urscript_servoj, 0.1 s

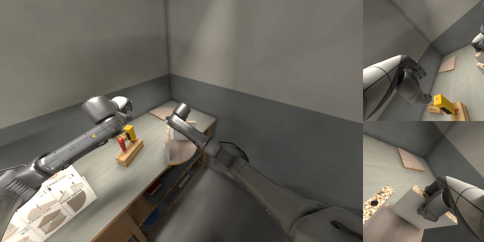R joints 59 7 -40 55 12 -70 46, 831 -33 156, 5 -9 -100, 100 0 5, 11, tips 16 35 134, 26 62 135, 8 62 136, -11 63 131. L joints 42 50 -35 123 17 -83 51, 689 253 359, 42 12 -90, -91 9 -41, 53, tips 13 -16 134, 25 -85 135, 6 -86 135, -11 -86 131. Torso joints 827. Base. Head -3 37. Camera 140 -3 720, 80 -4 -60, -4 -100 0
servoj([1.0263, 0.1206, -0.7047, 0.9657, 0.2102, -1.2208, 0.8024]) # right
rq_move(228) # right
set_thumb([0.016, 0.035, 0.134]) # right
set_index([0.026, 0.062, 0.135]) # right
set_middle([0.008, 0.062, 0.136]) # right
set_ring([-0.011, 0.063, 0.131]) # right
servoj([0.7326, 0.8786, -0.6131, 2.1520, 0.2921, -1.4506, 0.8928]) # left
rq_move(124) # left
set_thumb([0.013, -0.016, 0.134]) # left
set_index([0.025, -0.085, 0.135]) # left
set_middle([0.006, -0.086, 0.135]) # left
set_ring([-0.011, -0.086, 0.131]) # left
set_torso([0.827])
set_base([0.000, 0.000, 0.0000])
set_head([-0.0450, 0.6431])

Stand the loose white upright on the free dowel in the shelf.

servoj([1.0198, 0.1086, -0.7160, 0.9236, 0.2091, -1.1856, 0.8072]) # right
rq_move(255) # right
set_thumb([0.023, 0.082, 0.108]) # right
set_index([0.020, 0.035, 0.121]) # right
set_middle([0.006, 0.046, 0.128]) # right
set_ring([-0.011, 0.056, 0.128]) # right
servoj([0.7357, 0.8770, -0.6137, 2.1427, 0.2954, -1.4456, 0.8900]) # left
rq_move(122) # left
set_index([0.025, -0.086, 0.135]) # left
set_torso([0.826])
set_base([0.000, 0.000, 0.0001])
